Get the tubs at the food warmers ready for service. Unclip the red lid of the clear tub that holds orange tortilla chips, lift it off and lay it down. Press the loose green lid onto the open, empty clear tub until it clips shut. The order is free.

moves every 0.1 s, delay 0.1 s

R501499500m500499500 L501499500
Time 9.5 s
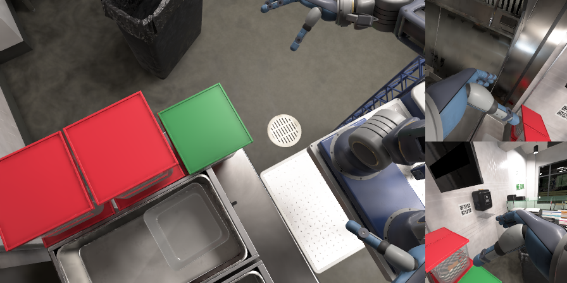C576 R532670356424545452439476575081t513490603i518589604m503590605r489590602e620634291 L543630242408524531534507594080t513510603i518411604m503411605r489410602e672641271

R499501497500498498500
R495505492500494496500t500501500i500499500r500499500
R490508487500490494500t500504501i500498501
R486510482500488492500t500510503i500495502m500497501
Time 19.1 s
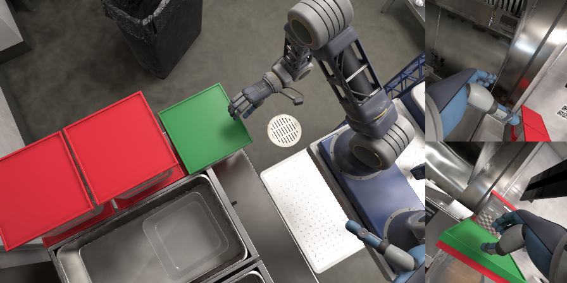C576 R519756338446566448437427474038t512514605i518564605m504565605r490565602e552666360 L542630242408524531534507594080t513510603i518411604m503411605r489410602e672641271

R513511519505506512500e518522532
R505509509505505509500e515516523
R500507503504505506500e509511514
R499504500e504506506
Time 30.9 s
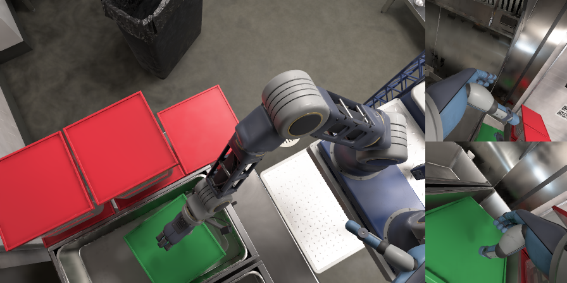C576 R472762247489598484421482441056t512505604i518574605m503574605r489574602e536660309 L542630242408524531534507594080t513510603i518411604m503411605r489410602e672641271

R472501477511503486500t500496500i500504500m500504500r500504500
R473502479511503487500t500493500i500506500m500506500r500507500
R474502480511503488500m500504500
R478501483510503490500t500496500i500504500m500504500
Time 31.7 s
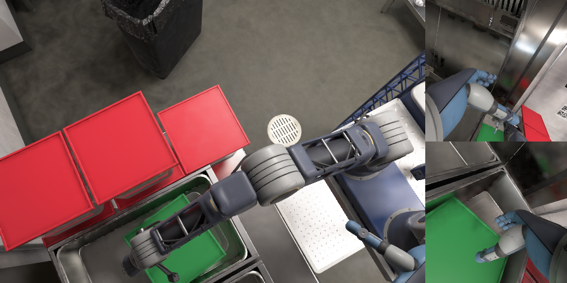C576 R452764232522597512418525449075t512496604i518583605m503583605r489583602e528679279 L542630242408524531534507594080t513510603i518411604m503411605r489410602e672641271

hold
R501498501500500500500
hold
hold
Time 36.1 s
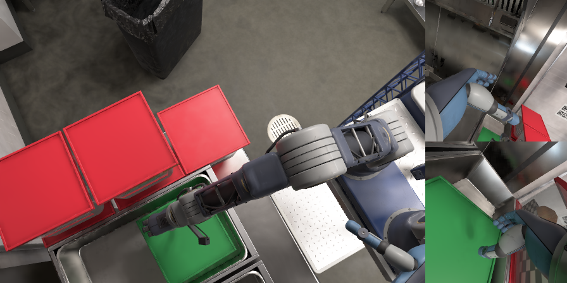C576 R464764257495600500405495468054t513506605i518572605m503574605r489573602e542658284 L542630242408524531534507594080t513510603i518411604m503411605r489410602e672641271

R506502527496508511500t500504500i500496500m500495500r500495500
R505505520497506509500t500504500i500497500m500495500r500496500
R503509514498504506500t500505500i500497500m500498500
R501513508499502503500t501518497i500489499m500495499
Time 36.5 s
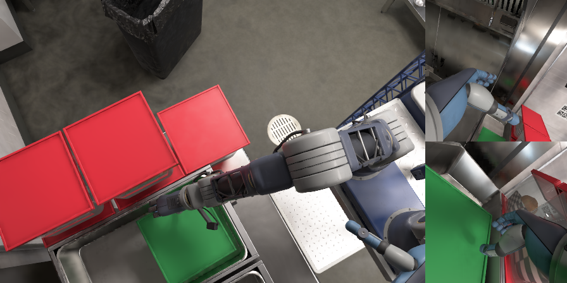C576 R466766267479598496405478480044t513511605i518567605m503568605r489567602e543658282 L542630242408524531534507594080t513510603i518411604m503411605r489410602e672641271

R500514504t500505500i500496500m500498500
R499508503t500497500i500502500
R498502505
R498500507t499491501
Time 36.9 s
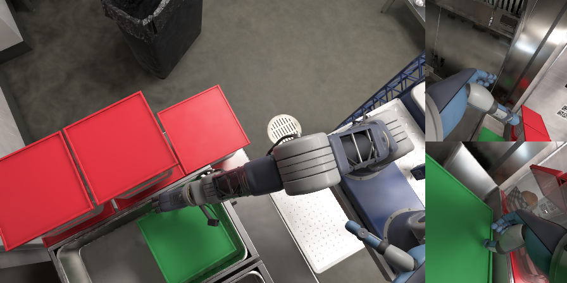C576 R465771270476597495405476482030t514520604i518561605m503565605r489566602e540661282 L542630242408524531534507594080t513510603i518411604m503411605r489410602e672641271

R498501508t498492501
R497501510t497492501
R497500511t496491500r498503500
R499495509t495491500r498505500
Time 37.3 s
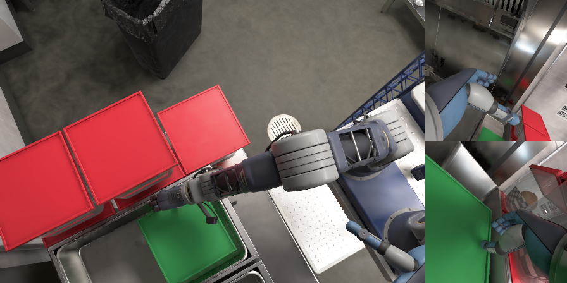C576 R464771271476597495405476481036t516516604i518565605m503565605r492563602e539661284 L543630242408524531534507594080t513510603i518411604m503411605r489410602e672641271

R501489506
R502484503t499501500r496506501
R503486498t501504500r497503501
R503491497r499499500
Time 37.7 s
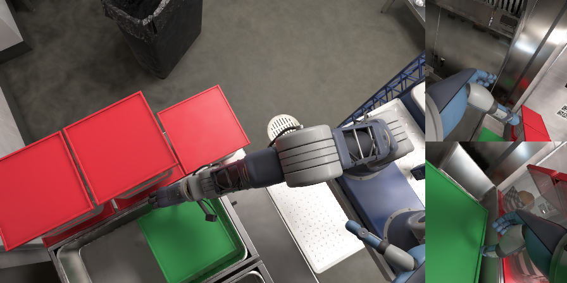C576 R464767272476597495405476481044t511508604i518565605m503566605r490567602e541659285 L542630242408524531534507594080t513510603i518411604m503411605r489410602e672641271

R502496499t501503500
Rr501498500
hold
R500499499
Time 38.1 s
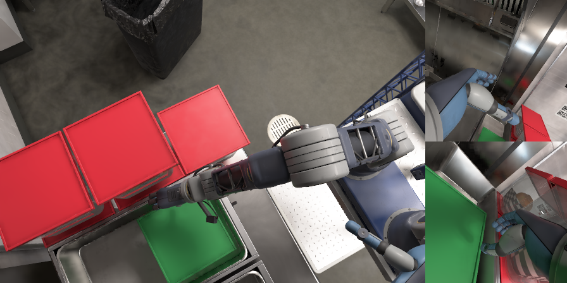C576 R464765271476597495405476481040t512513604i518565605m503566605r489566602e543657285 L542630242408524531534507594080t513510603i518411604m503411605r489410602e672641271

R497499490500496500500
R493499481500493500500
R491499478500492500500
R491499477500491500500
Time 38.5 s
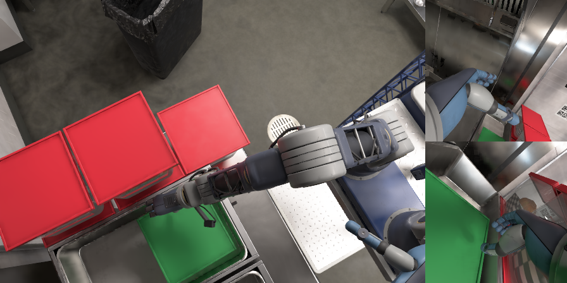C576 R462765266477597494406476475040t512513604i518565605m503566605r490566602e542658285 L542630242408524531534507594080t513510603i518411604m503411605r489410602e672641271

R491499477500491500500
R491499477500492500500
R491499477500492500500
R491499477499491501500
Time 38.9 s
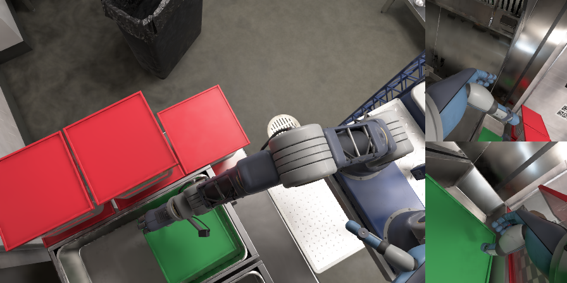C576 R458765255478597491410476463040t512513604i518565605m503566605r490566602e538661285 L542630242408524531534507594080t513510603i518411604m503411605r489410602e672641271

R491499477499491501500
R492500477500492500500
R494503483500494500500
R496508489500496500500
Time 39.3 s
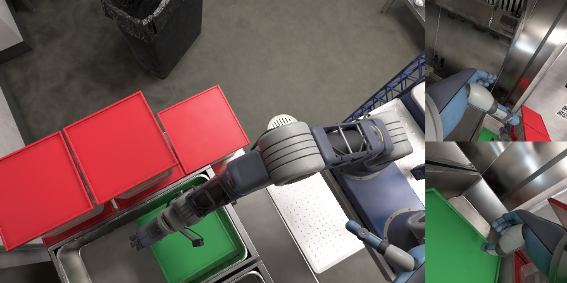C576 R454766245479597488415476452040t512513604i518565605m503566605r490566602e534666287 L542630242408524531534507594080t513510603i518411604m503411605r489410602e672641271

R498512495500498500500
R499513498
R497508498
R495502497
